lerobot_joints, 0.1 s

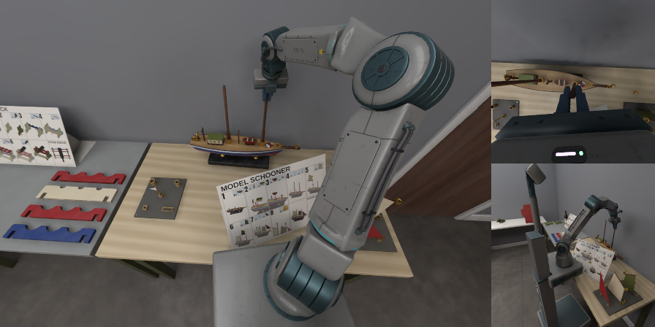R joints 41 31 57 89 145 -56 26, 649 -27 385, 33 -2 -94, -6 -100 0, 10. Torso joints 595. Base. Head -7 51. Camera -1 140 801, 62 -8 -78, -13 -99 0
{"j1.pos": 41.5, "j2.pos": 31.1, "j3.pos": 56.6, "j4.pos": 89.4, "j5.pos": 144.6, "j6.pos": -56.1, "j7.pos": 25.8, "grip.pos": 9, "t1.pos": 595.3, "forward.pos": 0.0, "left.pos": 0.0, "turn_left.pos": 0.0, "pan.pos": -7.4, "tilt.pos": 50.9}

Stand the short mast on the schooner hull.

{"j1.pos": 41.3, "j2.pos": 31.5, "j3.pos": 56.1, "j4.pos": 90.8, "j5.pos": 144.0, "j6.pos": -54.5, "j7.pos": 26.6, "grip.pos": 0, "t1.pos": 595.3, "forward.pos": 0.1, "left.pos": 0.0, "turn_left.pos": 0.0, "pan.pos": -7.4, "tilt.pos": 50.8}
